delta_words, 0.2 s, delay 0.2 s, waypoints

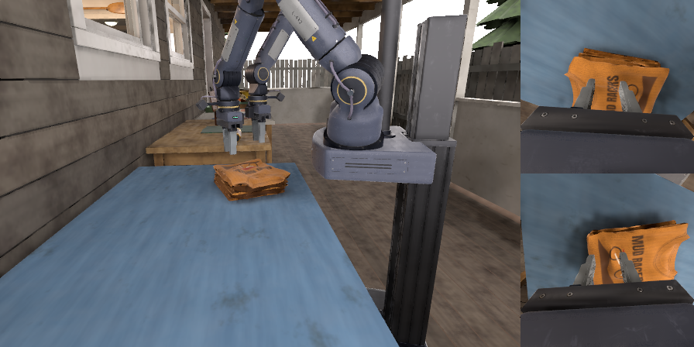R -9 206 1153, 0 100 0, 43 0 -90, 40. L -99 212 1002, 0 100 0, -43 0 90, 40. Base. Camera 363, 0 28 96, 100 2 0

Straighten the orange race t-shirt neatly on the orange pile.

R down 1 away 1 tipaway 0 L right 7 down 49 away 7 tipaway 0 close 18 B500499500
